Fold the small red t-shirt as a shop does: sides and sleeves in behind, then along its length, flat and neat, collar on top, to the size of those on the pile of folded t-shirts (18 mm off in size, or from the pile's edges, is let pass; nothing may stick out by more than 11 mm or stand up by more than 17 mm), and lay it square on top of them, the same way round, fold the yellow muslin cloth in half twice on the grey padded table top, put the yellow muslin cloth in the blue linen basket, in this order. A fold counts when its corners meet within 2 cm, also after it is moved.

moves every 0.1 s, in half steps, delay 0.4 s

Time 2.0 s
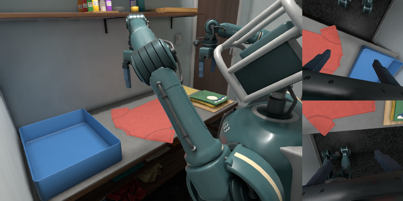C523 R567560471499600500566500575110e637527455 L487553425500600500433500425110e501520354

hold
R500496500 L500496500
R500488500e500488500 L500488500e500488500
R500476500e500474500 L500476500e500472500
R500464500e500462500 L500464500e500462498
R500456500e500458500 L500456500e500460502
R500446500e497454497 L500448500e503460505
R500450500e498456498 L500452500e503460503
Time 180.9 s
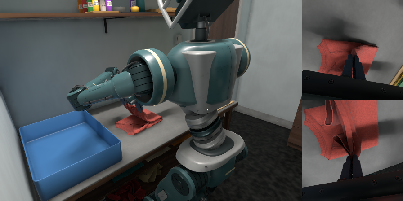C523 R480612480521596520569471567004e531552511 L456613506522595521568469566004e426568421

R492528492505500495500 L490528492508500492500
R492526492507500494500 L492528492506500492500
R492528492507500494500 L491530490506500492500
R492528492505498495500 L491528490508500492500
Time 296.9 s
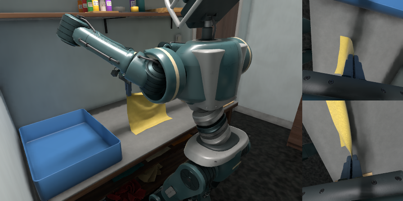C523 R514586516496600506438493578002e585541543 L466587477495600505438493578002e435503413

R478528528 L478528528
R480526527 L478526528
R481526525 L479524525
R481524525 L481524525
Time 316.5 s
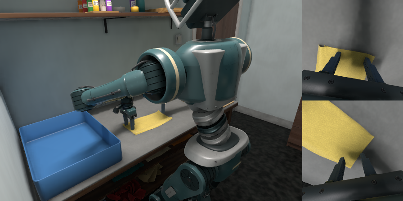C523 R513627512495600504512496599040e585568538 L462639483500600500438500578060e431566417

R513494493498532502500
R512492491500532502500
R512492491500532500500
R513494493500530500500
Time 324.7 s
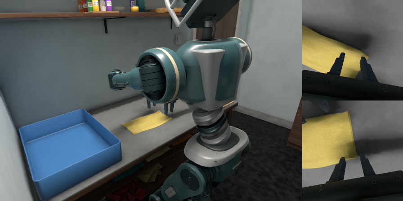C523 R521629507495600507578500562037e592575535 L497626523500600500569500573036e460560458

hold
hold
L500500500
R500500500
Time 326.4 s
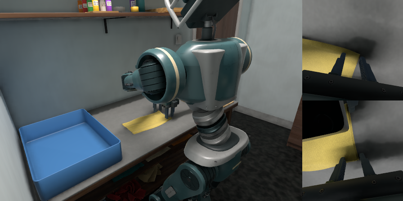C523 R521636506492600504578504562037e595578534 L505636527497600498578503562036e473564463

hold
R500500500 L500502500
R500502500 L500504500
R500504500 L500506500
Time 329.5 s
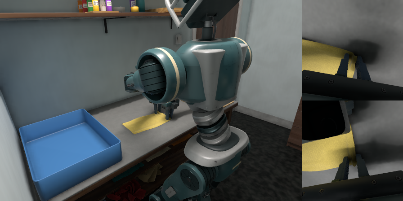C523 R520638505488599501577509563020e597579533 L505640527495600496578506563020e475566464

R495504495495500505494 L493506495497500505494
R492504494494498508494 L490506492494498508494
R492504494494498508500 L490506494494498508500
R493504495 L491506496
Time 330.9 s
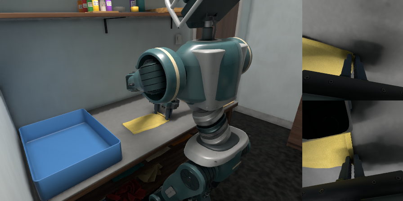C523 R519638503481598496575517563008e599579532 L503640525490599492577513562008e477565465

R495476497502500498500 L495476497
R495474497502502498500 L493474495
R495476495502502498500 L493474495498502500500
R495478495 L495478497
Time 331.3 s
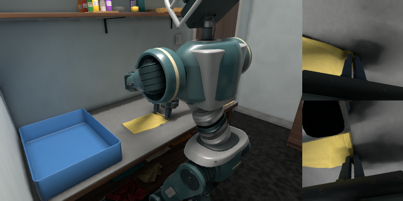C523 R518637503481598496576517563008e599579532 L502639525489599491577514562006e476565464

R495482497 L498482498
L498490498
R500498500
hold
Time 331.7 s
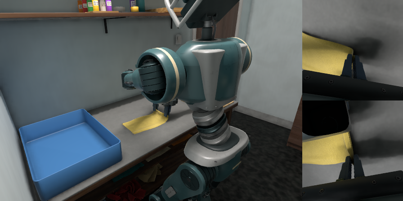C523 R517631502483599498577515562008e596578533 L501633524489599491577514562006e473562464

hold
R493488495502500498500 L495488497502500500500
R486478491503500497500 L490476492
R483472489503500497500 L486470491503500497500
R485472489 L486470491
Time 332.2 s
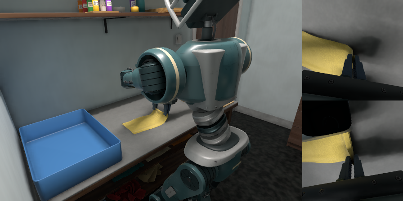C523 R516629502483599498577515562008e595577534 L500631523489599490577515562006e472561464

R483472489502500498500 L486470491502500498500
R483474489503500495500 L486472491503500497500
R476476485505500495500 L478474485505500495500
R469478480505500495500 L471476480505500493500
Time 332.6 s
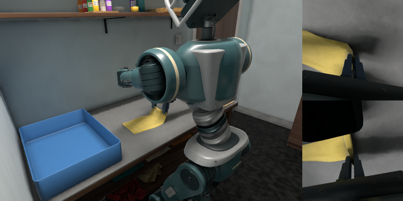C523 R514625500485599499577512563008e590577534 L499627522490599492578513562006e467558462

R466480477505502493500 L468478478505500493500
R466480477506502492500e434488490 L466480477505500493500
R464486475506500492500e431484487 L464486475506500492500
R464492475508500490500e431478485 L464494475508500490500
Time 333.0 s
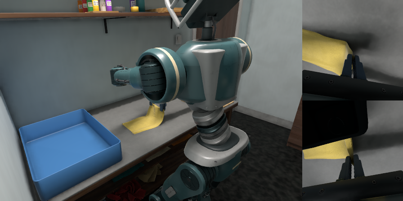C523 R510619498488599502577508563008e582576534 L495621519492600495578509562006e460555459

R464494475508502490500e429468483 L464496475508500490500
R462496476508502490500e430462481 L461498474508500490500
R462506476508502490500e433466476 L464504475508500488490
R462514476508500490500e438480469 L464512475508500488500
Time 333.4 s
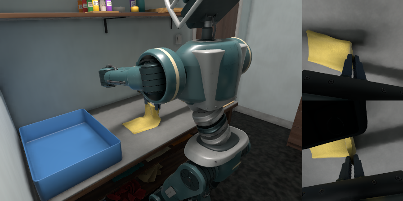C523 R503615492493600506578501563008e567574532 L488616514498600499578502562006e449554451

R464516477508500490500e444494463 L464518475508500490500
R466516477508500490500e446488461 L464518477508500490500
R468520478508502492500e448480463 L466520479508500490500
R471524482508502492500e457488463 L471524480508500490500
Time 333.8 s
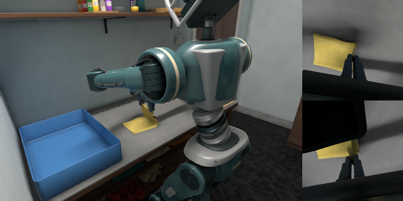C523 R494615487502599513578491561008e552566527 L479616509507600506578491562004e440555440

R471526482506500492500 L471526482508500492500
R471526482506500492500 L473528481508500492500
R476528485506500492500 L476528483508500492500
R481528488508500492500 L478526486506500490500
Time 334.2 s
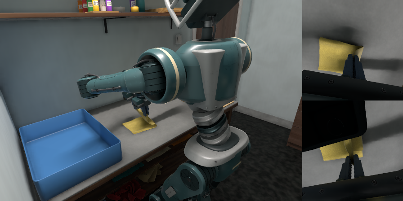C523 R487619482510598519578480560008e540563519 L472620504514598511577482561003e434558429

R481526488508502492500 L481526488506500490500
R483524488506502492500 L483524489506500492500
R490514492 L488516492505500495500
hold
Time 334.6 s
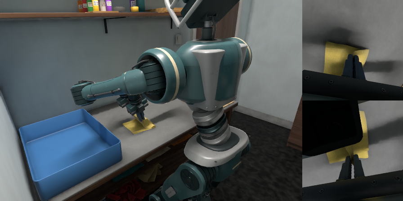C523 R481625478517596524576472558008e532564510 L466626500521596518575473560003e431562420

hold
hold
R495506497 L497504497
R493510495 L493510495
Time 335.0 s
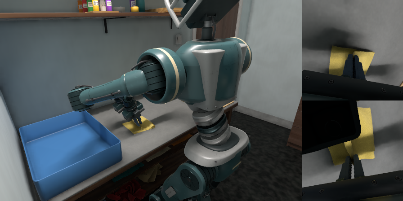C523 R477630476522593528575465556008e527566501 L462631498526594522574466558003e430565414

R492512492 L490514492498498500500
R490514490498498502500 L490514490
R490516490 L488514491
R490514490 L488516492
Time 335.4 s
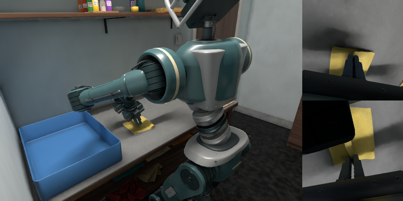C523 R477631476522594528575466556008e527566501 L462631498526594522574466558003e430565414

R490512490 L490514492498500500500
R490512494498500502506 L492512494498500502511
R493508495494500508500 L492508494495500507500
R495504495491498512508 L492504494491500512511
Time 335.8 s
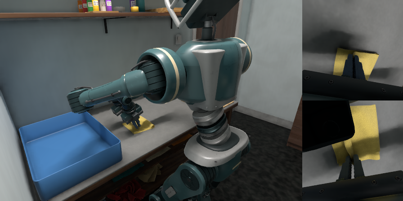C523 R475634474521594528575467557008e526568498 L459634496526594521573467559003e430566412

R495502495487498515500 L493500495487500515500
R492502494486498518510 L493500495486500518510
R492502494487498515500e517500529 L490500494487500515500
R492500494489498515511 L492500492489500515511
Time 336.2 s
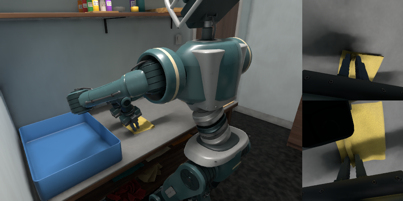C523 R473636472518595525576470558014e526569496 L457637494524595519574470560014e430566412

R490498494491500512500 L490500494491500512500
R490500492490500510509 L492500494490500510509
R492500494492500510500 L492498494492500510500
R493500495494498508500 L492498494494500508500
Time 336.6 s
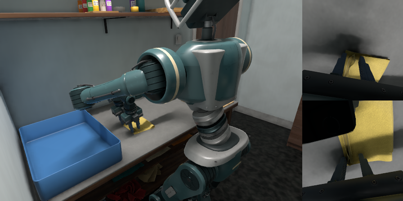C523 R471636471506598516578485561032e530570503 L456637493512599509577485562032e431564417

hold
R500500498
hold
hold
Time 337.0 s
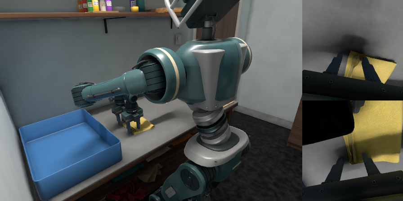C523 R470636469498600510578496562049e533571506 L454637491503600503578496563050e431563420

R500500498500502500496 L498502500500502502496
R499502496500502500492 L496502501500502502492
R499502494 L496502499
R499502494500500500496 L494502499500500500488
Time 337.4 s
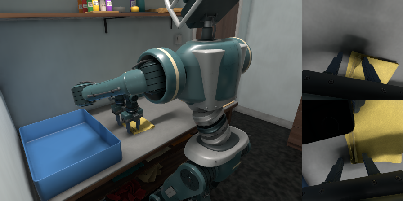C523 R469636469496600508578498563049e533571507 L453637491502600501578498563050e431563420

R499502494 L494502499
R499502494500500500496 L496502499500500500484
R499502494 L495502497
R497502497500500500496 L495502497500500500494
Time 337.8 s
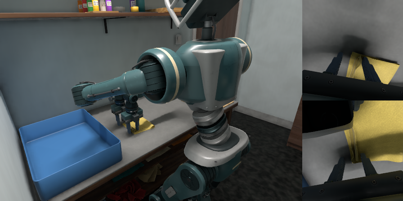C523 R469636468496600508578498562038e533571506 L452637491501600501578499562050e431563420

R497500497 L497500497
R497500497500500500496 L497500497500500500496
R496500499 L495500497
R496500499500500500496 L495500497500500500496
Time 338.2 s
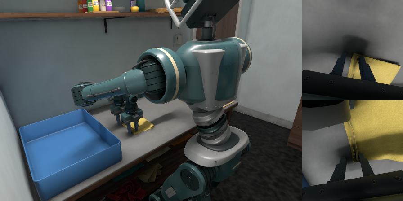C523 R468637467496600508578498562030e532571505 L451638490501600501578499562030e431563420

R497500497
R497500497 L498500498
L498500498
hold
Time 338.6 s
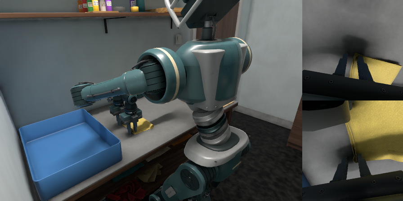C523 R468637466496600508578498562022e532571504 L450638490501600501578499562022e431563419

hold
hold
R498502498 L498502498
R497506497 L497506497
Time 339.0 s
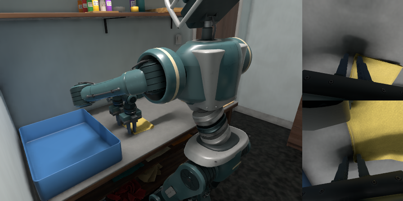C523 R467637466496600508578498562021e531571503 L450638489501600501578498562022e431562419

R497510497 L497510497
R498512498 L498512498
R498510500 L498510500
L500506500
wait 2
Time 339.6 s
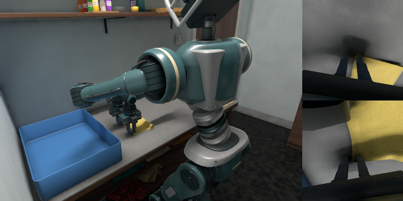C523 R467638465496600508578498562021e531572502 L450639489501600501578498562022e431563418

R500504500
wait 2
R498496500 L500498500
R498488500 L500488500
R500482502 L498482500
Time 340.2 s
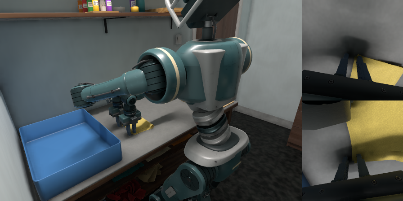C523 R467638465496600508578498562022e531572502 L449640489501600501578498562022e431563418

R502478502500500500504 L500478502500500500504
R503478503 L505478505
R506480509500500500508 L508480508500500500506
R511478512 L513478511502500498500
R513474513502500498506 L514474515502500498506
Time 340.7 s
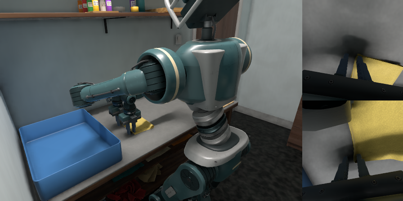C523 R467636465496600508578498562021e531571503 L449638489501600501578498562022e430562418

R515472513 L514472515502500498500
R513472513502500498504 L513472513502500498504
R511478512 L513476511
R510482508502500498500 L510480510502500498500
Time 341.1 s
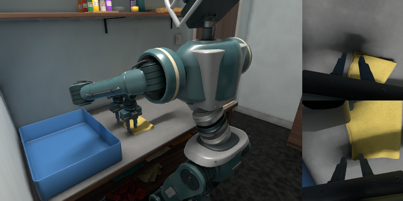C523 R468631467496600508578498562032e532569506 L451633490502600502578498562032e430561419

R507490505 L508490506
hold
R500500502
hold
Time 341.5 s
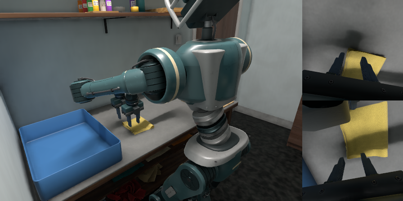C523 R471625470498600509578496562042e533567509 L454627493503600503578496562042e431559421

hold
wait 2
R497508497498500502496 L498508498498500502496
R494516493497500505490 L495516497497500503490
R494522491497500505500 L495522495497500505500
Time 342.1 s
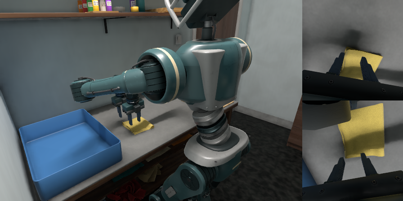C523 R472624470498600510578495562042e533566510 L455625494504600503578495562042e431558422

R494526491497500505494 L494524493497500505493
R493528489497498505500 L494524493495500505500
R494526491495498505496e501510496 L495524495495500505496
R494524491e502504498 L495524495497500505500
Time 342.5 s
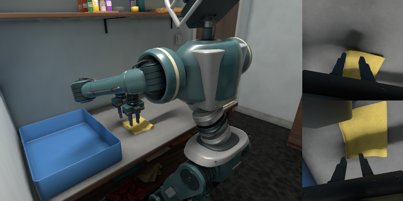C523 R471626470496600508578498562032e534567510 L454628494503600501578497562032e431559422

R494520493497500503500e501508496 L495520495499500504500
R492512492498500502500 L495512495
R490508494 L492508494
R490506492 L490508492
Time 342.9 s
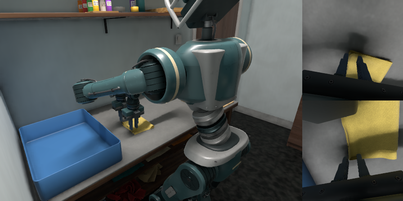C523 R470632468493600506578502563022e534570509 L453633492499600498578502562022e432561423

R492506492 L492506492
R492506492 L492506494
R492506494 L492506494
R492506494 L492506494
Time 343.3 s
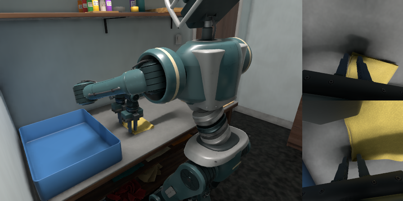C523 R468635466492600505578504563022e534572507 L452636491497600498578503562022e432562423

R492506494 L492506494
R493506495 L495506495
R495504497 L495504497
R495504497 L495504497
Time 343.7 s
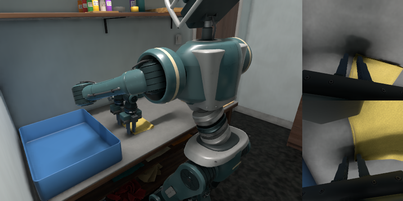C523 R466636464492600505578504563022e532572505 L450637490497600498578503562022e432562421

R495504497 L495504495
R497504497 L497504497
hold
hold
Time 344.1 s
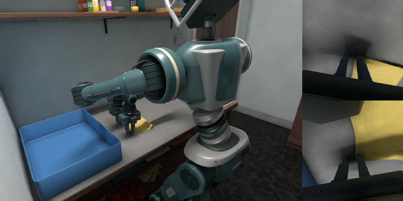C523 R465637463492600505578504563022e531573503 L449638489497600498578503562022e431563420

hold
hold
L500502500
R500502500
R500504500 L500502500
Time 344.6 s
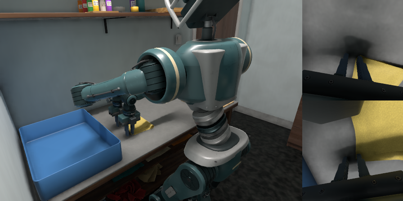C523 R464638463492600505578504563022e531573502 L448639488497600498578503562022e431563419

L500504500
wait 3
R500504500
hold
hold
R500496500 L498496500
R500488500 L498488500
R498482500 L500482500
R500482502500500500505 L502482500498498500505
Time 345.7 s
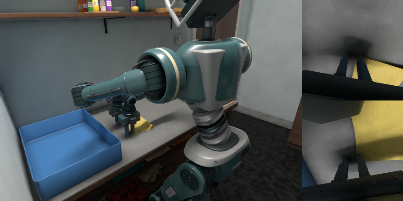C523 R464638463492600505578503563022e531573502 L448639488497600498578503562022e431563419

R508488508 L507488505
R514492515500500500512 L515494511500500500509
R519494520500500498500 L520494516502500498500
R522494524502500498508 L525492519502500498508
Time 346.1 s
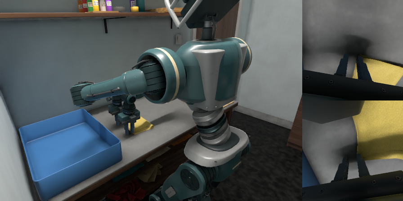C523 R464635463492600505578504563022e531572502 L448637488497600498578503562022e431562419

R524494525502500498500 L527494520
R525494527502500498507 L527494520502500500507
R525494527 L527492520502500498500
R522494524502500498505 L527492519502500498505
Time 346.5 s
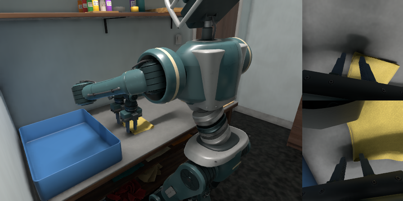C523 R467633466492600505578503563039e533572506 L452635491498600498578503563039e431562421

R519494522 L524494517
R516496517e512492518 L517496512
R510498508 L510498508
hold
